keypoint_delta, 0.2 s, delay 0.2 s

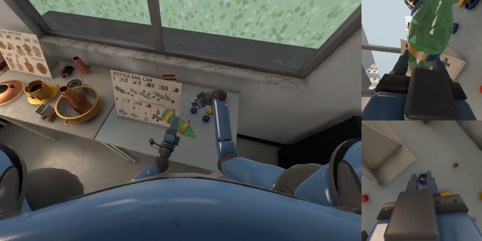R 93 701 510, -42 81 41, 69 -1 72, 26. L -24 632 329, 29 5 96, -4 100 -4, 61. Base. Camera 803, 0 88 48, 100 0 0

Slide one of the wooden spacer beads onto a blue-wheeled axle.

R525463497504504502519505504 L506500500501496501501505500 B500500500
